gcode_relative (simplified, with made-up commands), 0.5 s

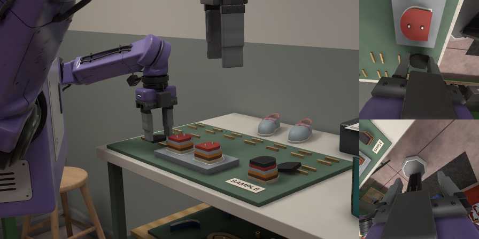R 393 -158 1178, 0 0 -100, 0 -100 0, 94. L 341 378 916, 1 0 -100, -90 -43 -1, 48. Camera 219 -910 1274, 13 96 -24, 99 -15 -4

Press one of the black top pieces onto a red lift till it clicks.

T2 G91 G1 X42.6 Y-50.8 Z19.4 A-0.4 B0.2 C3.6 S37.2
